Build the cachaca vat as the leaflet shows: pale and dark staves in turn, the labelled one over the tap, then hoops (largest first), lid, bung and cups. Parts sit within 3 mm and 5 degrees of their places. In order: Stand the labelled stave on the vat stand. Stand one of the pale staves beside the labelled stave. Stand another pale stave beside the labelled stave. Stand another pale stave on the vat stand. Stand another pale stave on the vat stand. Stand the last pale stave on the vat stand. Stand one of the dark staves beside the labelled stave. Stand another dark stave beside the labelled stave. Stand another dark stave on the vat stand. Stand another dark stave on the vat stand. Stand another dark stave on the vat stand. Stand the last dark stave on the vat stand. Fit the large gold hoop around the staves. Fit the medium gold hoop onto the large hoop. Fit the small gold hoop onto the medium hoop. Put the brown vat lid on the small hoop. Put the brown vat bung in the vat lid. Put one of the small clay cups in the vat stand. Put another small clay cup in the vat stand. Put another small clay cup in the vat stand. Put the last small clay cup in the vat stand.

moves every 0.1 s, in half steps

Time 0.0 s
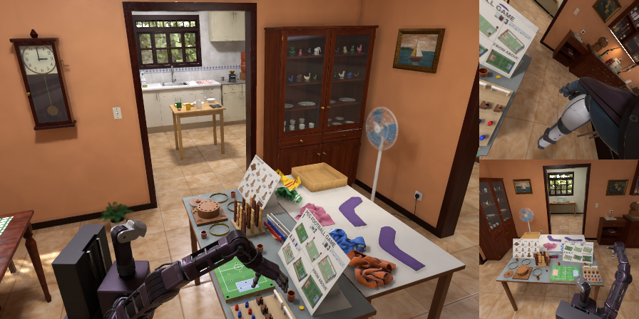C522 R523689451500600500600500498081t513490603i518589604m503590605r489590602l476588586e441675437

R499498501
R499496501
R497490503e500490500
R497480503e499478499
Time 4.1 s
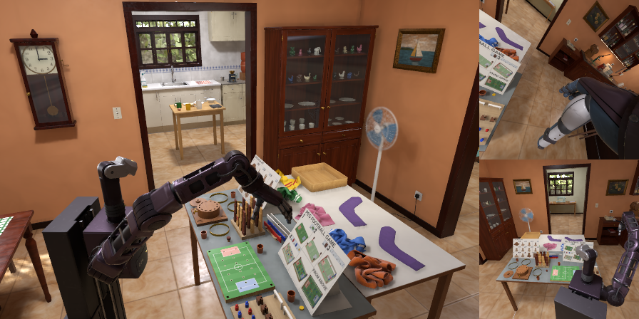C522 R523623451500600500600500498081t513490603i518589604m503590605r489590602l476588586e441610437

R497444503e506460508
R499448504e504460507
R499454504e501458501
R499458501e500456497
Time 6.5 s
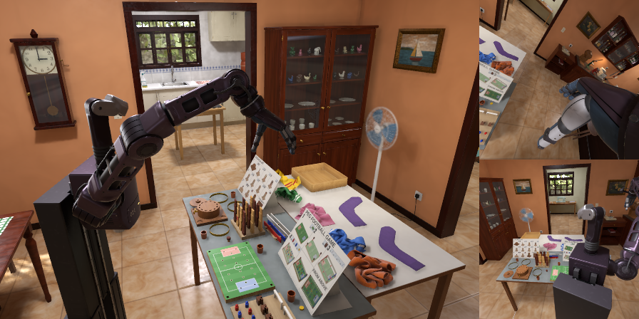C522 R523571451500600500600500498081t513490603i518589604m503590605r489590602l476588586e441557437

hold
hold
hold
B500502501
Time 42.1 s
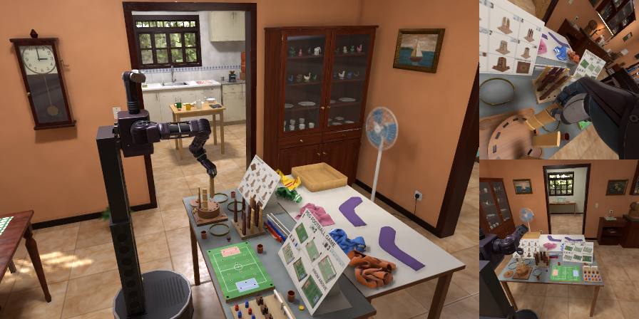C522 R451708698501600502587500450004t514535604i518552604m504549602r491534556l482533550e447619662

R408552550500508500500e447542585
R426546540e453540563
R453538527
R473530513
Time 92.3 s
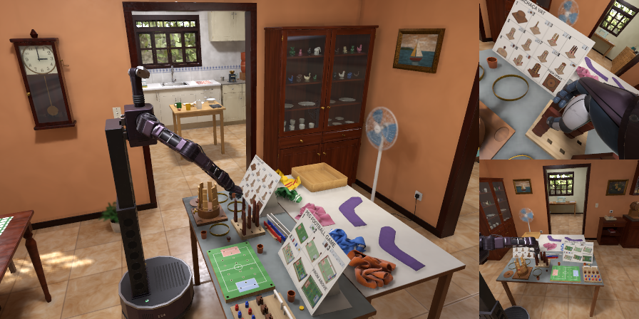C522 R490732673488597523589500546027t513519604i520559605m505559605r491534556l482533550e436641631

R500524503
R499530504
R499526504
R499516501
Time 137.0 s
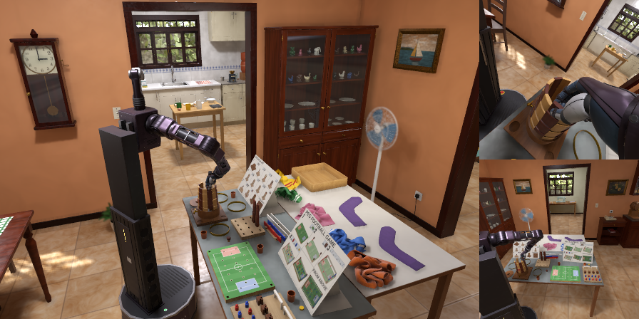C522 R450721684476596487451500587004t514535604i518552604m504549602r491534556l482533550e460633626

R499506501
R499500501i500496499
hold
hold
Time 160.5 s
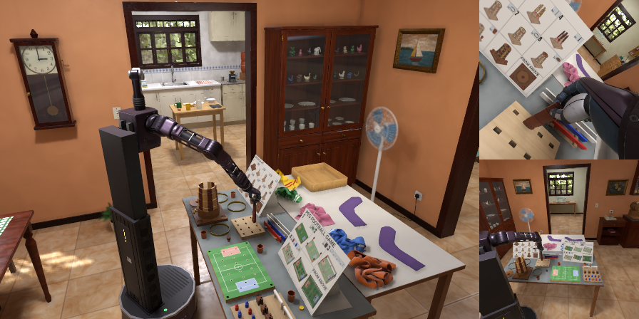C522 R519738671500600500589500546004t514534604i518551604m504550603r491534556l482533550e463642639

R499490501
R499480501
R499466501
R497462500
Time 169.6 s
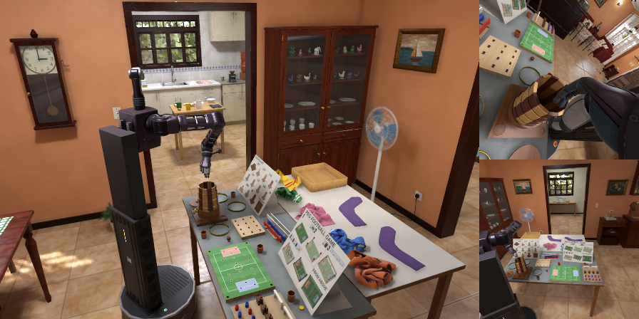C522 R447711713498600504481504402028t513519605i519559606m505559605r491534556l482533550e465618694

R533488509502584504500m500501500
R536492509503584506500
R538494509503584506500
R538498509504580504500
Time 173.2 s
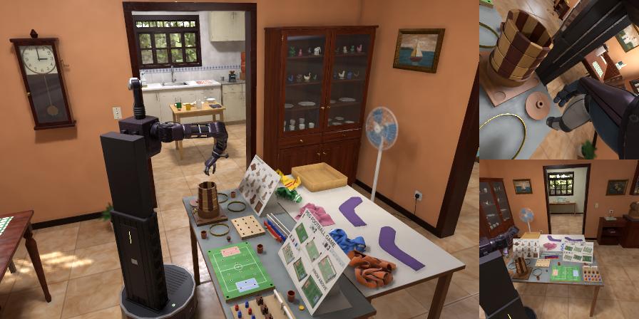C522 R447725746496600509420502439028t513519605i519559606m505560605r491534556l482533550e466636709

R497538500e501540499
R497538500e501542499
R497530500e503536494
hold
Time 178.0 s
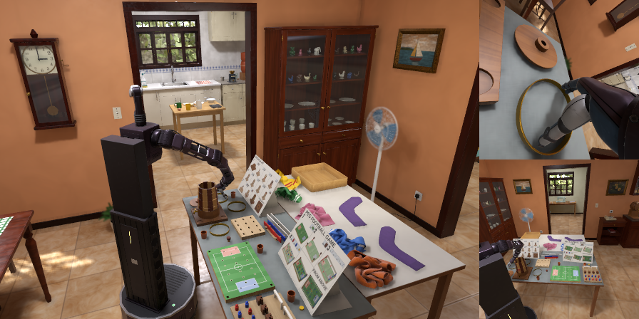C522 R459773751509599515410502543081t513491604i519600599m504599603r491534556l482533550e459678700

R497518500
R497516500
R499510499
R499504499
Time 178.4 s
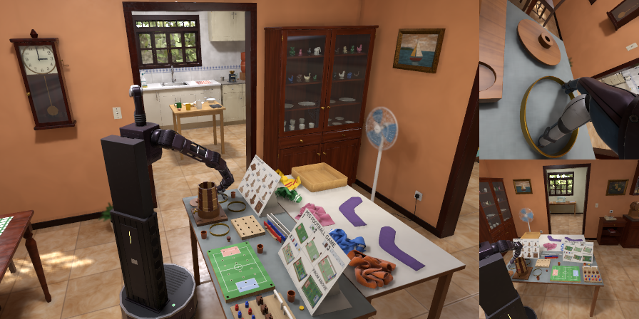C522 R459776751509599515410502543081t513491604i519600599m504599603r491534556l482533550e456681701

hold
R497500500
hold
hold
Rt499491496i501503498m500504498
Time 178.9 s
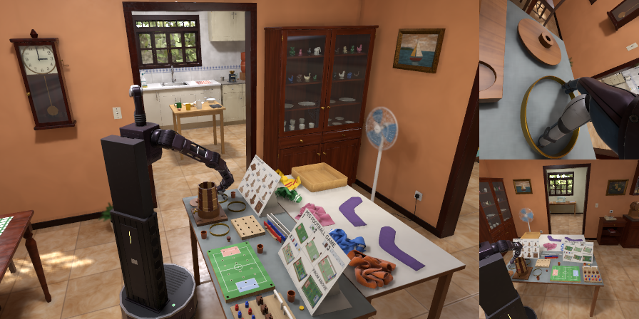C522 R459776752509598515410502543081t513491604i519600599m504600603r491534556l482533550e456682701

Rt499486494m500504499
Rt499486494i501504498
Rt498489494i501506496m500503499
Rt497490495m500505498
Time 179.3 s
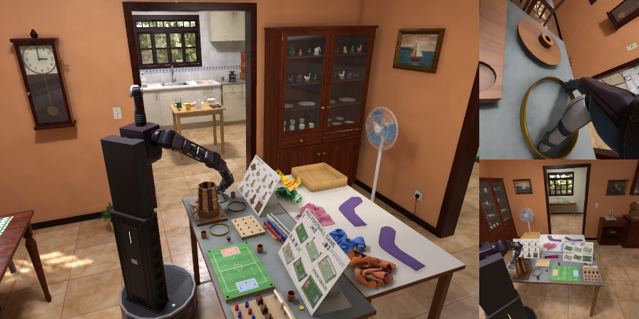C522 R459776752509598515410502543081t511485602i519601599m504601603r491534556l482533550e456682701

Rm499507497
Rt499488494
Rt500489495m499507497
Rt501489495i501506496
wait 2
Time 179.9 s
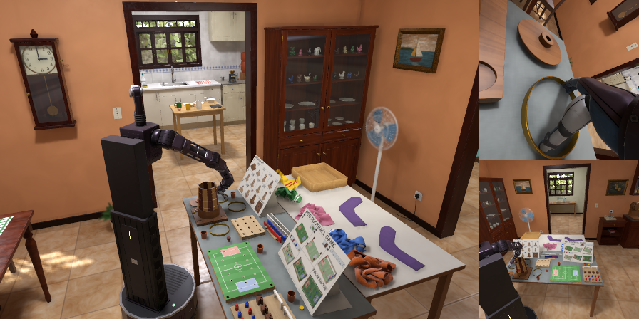C522 R459776751509598515410502543081t510486602i519602597m504603603r491534556l482533550e456682701

R499490499
R499482499
R497470500
R497466500
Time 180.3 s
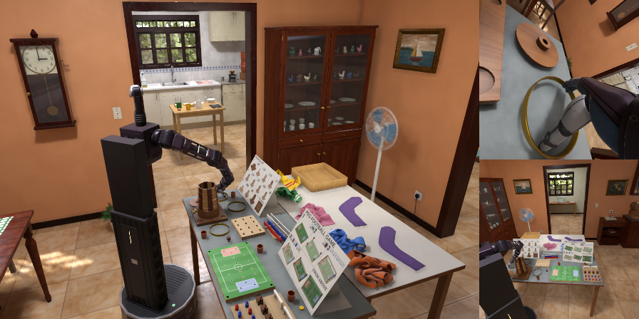C522 R459772751509598515410502543081t510487602i519602597m504603603r491534556l482533550e459678700

R497474500
hold
hold
hold
hold
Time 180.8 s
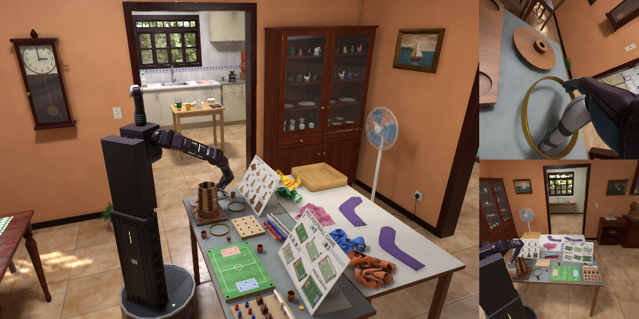C522 R459770751509599515410502543081t510487602i519602597m504603603r491534556l482533550e461676699

R499474499500498500500
R499446499500494500500
R500414500503490500500
R497392500501484501500
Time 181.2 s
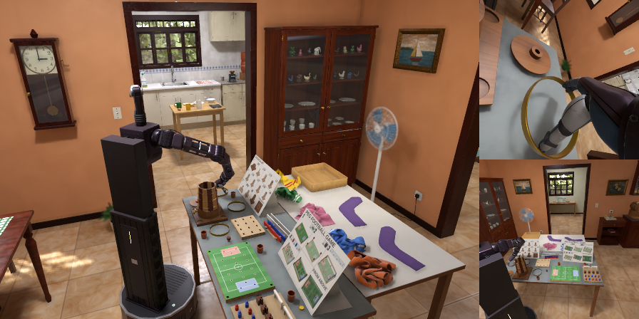C522 R459761752509598516408502539081t510487602i519602597m504603603r491534556l482533550e466668696

R497372497500480500500
R496364493500478500500
R492366479500476500500
R488374461499476501500
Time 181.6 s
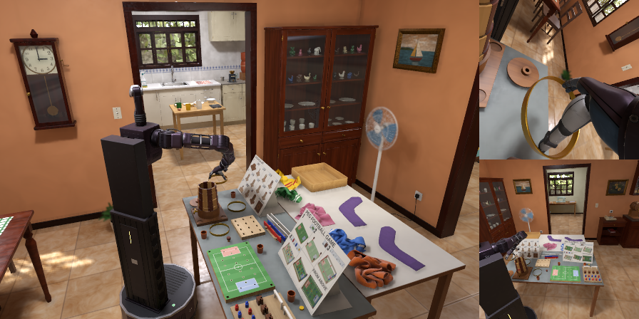C522 R459735750507598518403502525081t510487602i519602597m504603603r491534556l482533550e472649688

R484392432499476501500
R478414407499476501500
R472444385499476501500
R469468373499476501500
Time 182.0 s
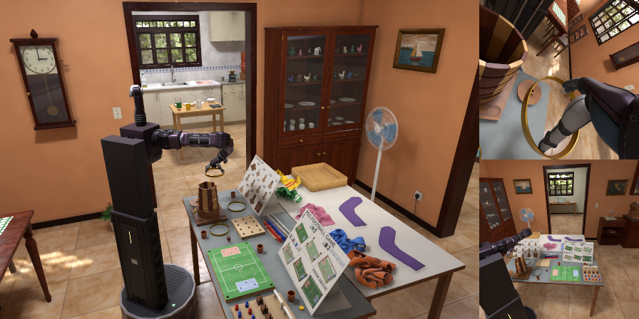C522 R455717733503598519400502509081t510487602i519602597m503603603r491534556l482533550e473640669

R468484365499476501500
R469492368499478501500
R472498382500484500500
R475502402497490500500
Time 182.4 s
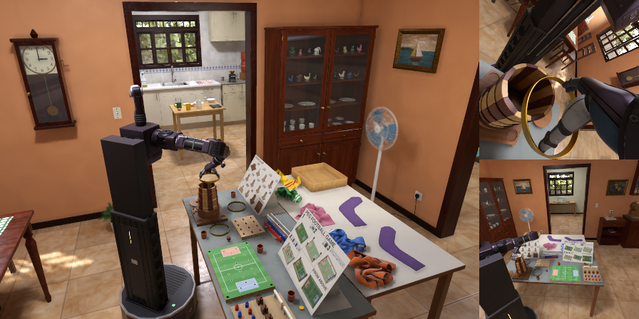C522 R450715707501598520400502495081t510487602i520602597m503603603r491534556l482533550e467643644

R481508430497494500500
R489512459
R495510482
hold
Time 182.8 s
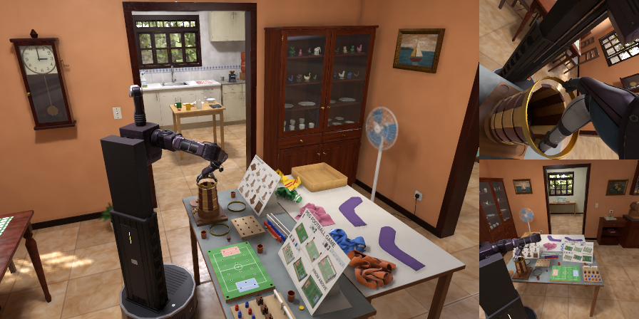C522 R447717697500598519400502492081t510487602i520602597m503603603r491534556l482533550e462644635

hold
R499498501
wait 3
R499500504
hold
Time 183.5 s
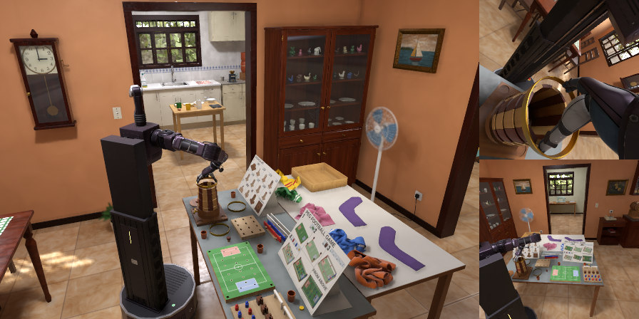C522 R447717697500598519400501492081t510487602i520602597m503603603r491534556l482533550e462644635

hold
hold
R497502500
R496506499
R496510499
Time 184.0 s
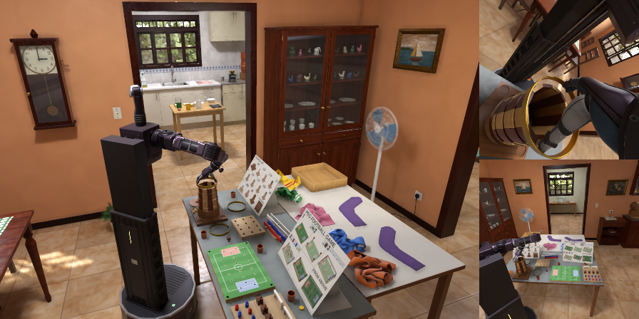C522 R447718696500598519400501492081t510487602i520602597m503603603r491534556l482533550e462644636

R497510500
R499510501
R499508501
hold
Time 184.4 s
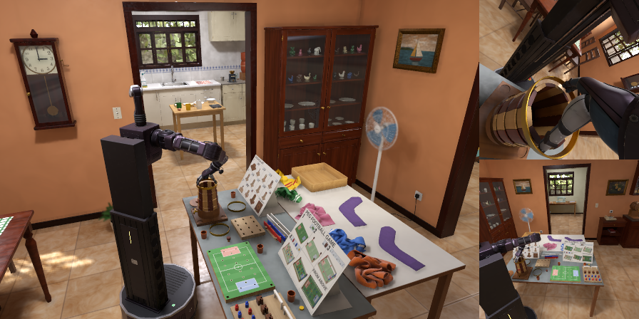C522 R447720696500598519400501492081t510487602i520602597m503603603r491534556l482533550e463644637

hold
hold
R496498502t503513503i500476508m502476503
Rt502517504i500475509m502479503r500500499l500500499
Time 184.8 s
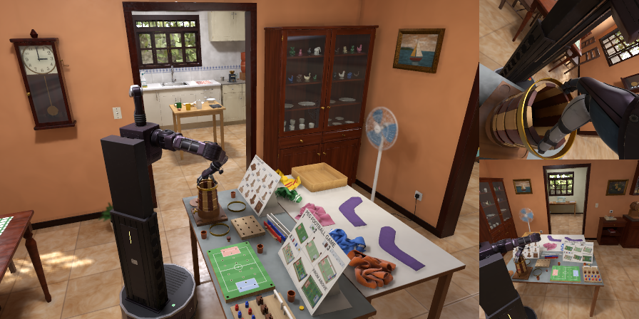C522 R447720696500598519400501492081t511490603i520591602m505591605r491534556l482533550e463644637

R496498502t502534505i499470507m501474502r500500497l500500498
R496496502t502543500i499473502m500478499l501500498
R499496501499500499500t502537495i499477499m500482498r500500497l501500498
R499492501t503525489m500485496r500500498l501500498
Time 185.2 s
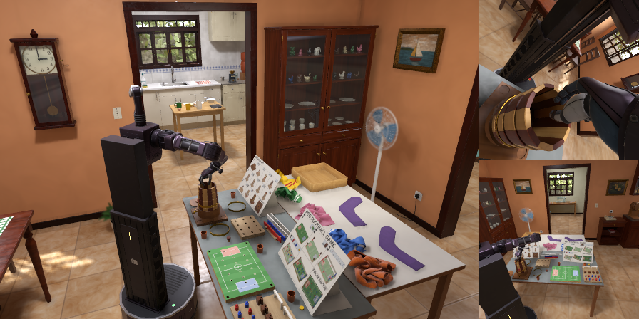C522 R447719696500598518400502492014t514536604i518559605m505565604r492533552l482533548e463644636

R499488501t499480499i501506499m500501500r500500502l500500502
R497486503t498461503i502521501m500516502r500500502l500499502
Ri502519500
Rr500500501l500500501
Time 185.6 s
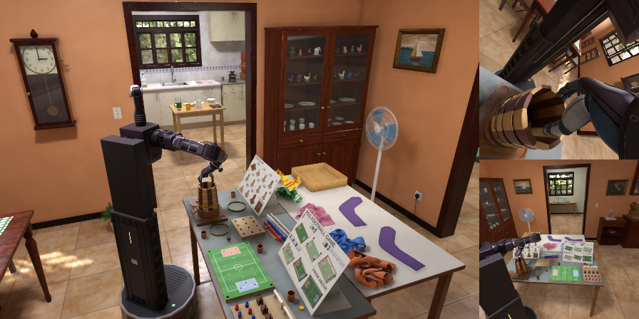C522 R446717696500598518400502492061t512504605i520576606m505577606r492533554l482532549e462644635

hold
hold
R499498504489500500500t500502500i500498501m500497500
R499498507477500501500i499496501m500498500
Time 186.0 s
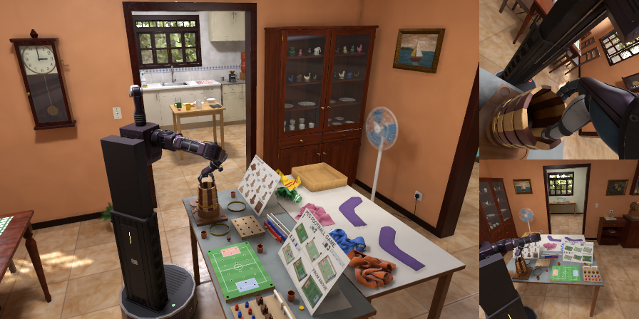C522 R446717696500599513400501492063t512501605i520577606m505577605r492533555l482533550e463644636

R499498510473500499500i500498500m500498500
R500500508477500501500t500504500i500497500m500498500
R499506504486500500500t500501500i500501500m500499500
R499514501t500505500i500498500m500496500
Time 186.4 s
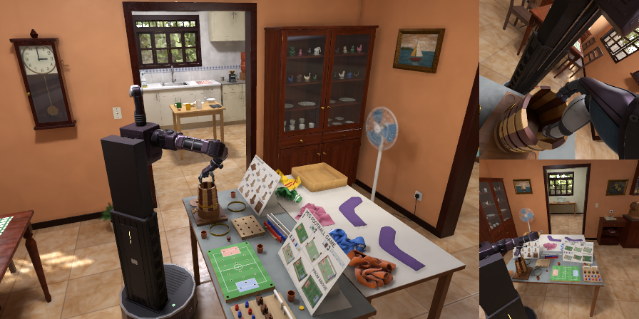C522 R447718697500600500400500492059t512504605i520575606m505575605r492533555l482533550e467643644

R497518500t500499500i500501500m500501500
R497518500m500501500
R499514501
R499512501
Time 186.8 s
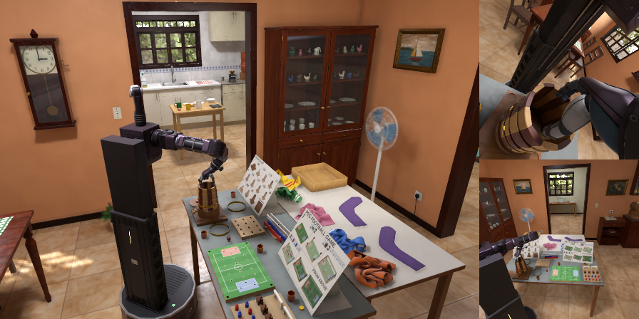C522 R447721697500600500400500492059t512504605i520575606m505575605r492533555l482533550e468643646

hold
hold
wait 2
R496500502
R494500500
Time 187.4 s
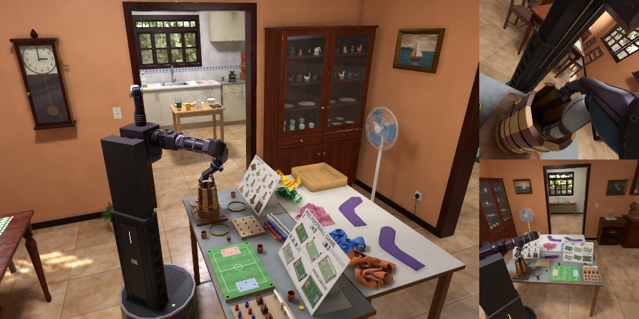C522 R447722697500600500400500492060t512503605i520575606m505575605r492533555l482533550e468643647

R493500499
R493498499
R493498499
R493500499
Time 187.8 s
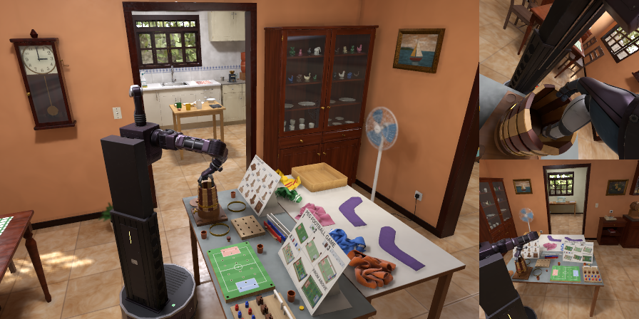C522 R445722697500600500400500492060t512503605i520575606m505575605r492533555l482533550e468643646

R494500500
hold
hold
R502498504
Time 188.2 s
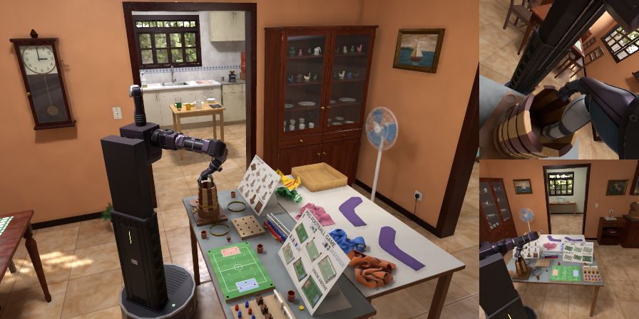C522 R445722696500600500400500492060t512503605i520575606m505575605r492533555l482533550e468643646

R504494504
R503486503
R500480500
R497476500
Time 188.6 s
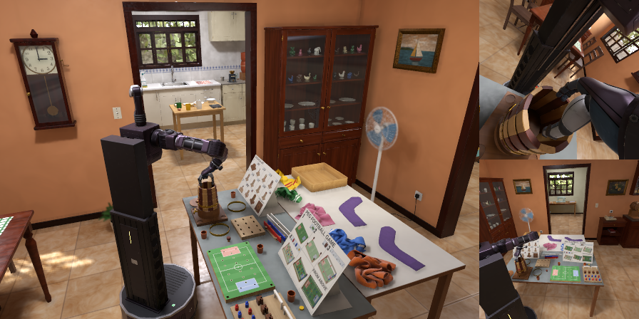C522 R446719697500600500400500492060t512503605i520575606m505575605r492533555l482533550e467643645

R497476500
R499484501
hold
hold
hold
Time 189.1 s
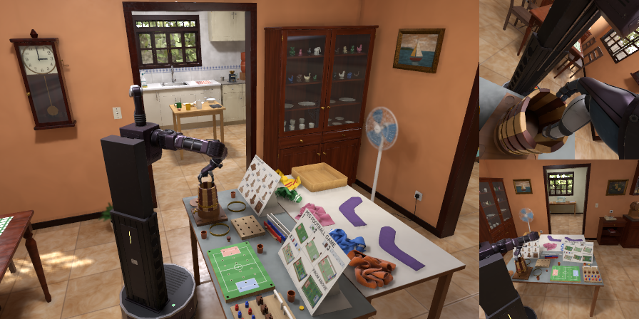C522 R446716697500600500400500492060t512503605i520575606m505575605r492533555l482533550e466643643

hold
R502486504t500488499i500509500m500512500
R510476510500502500500
R534474522500512500500
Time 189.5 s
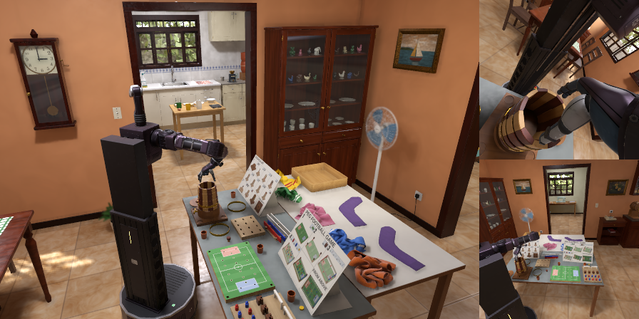C522 R448713698500600500400500493080t512493604i520584606m505586606r492533555l482533550e466643643

R559482534503528500500i500504499
R585490547507546498500
R599496556508562497500
R606502560507570496500
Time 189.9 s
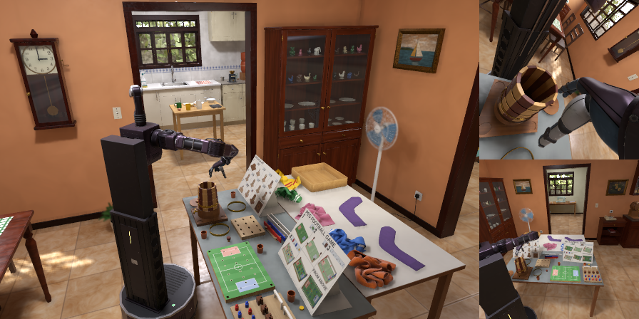C522 R465712708501600504404500528081t512492604i520587605m505587605r492533555l482533550e467642645

R606512560508572494500
R597532554507570493500
R583552549507564493500
R566578541507560493500
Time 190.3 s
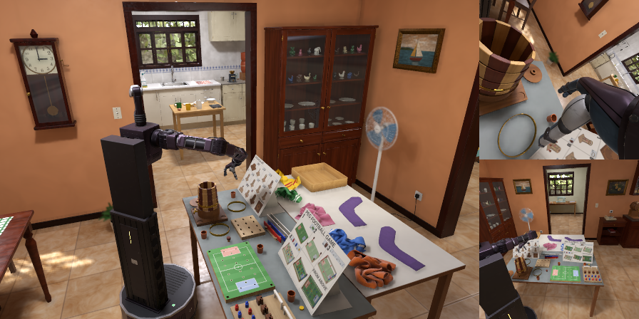C522 R484719719507600507427500568081t512492604i520587605m505587605r492533555l482533550e470642652

R549598530505556491500
R530616518503550491500
R514622508503544491500
R501626501503536491500
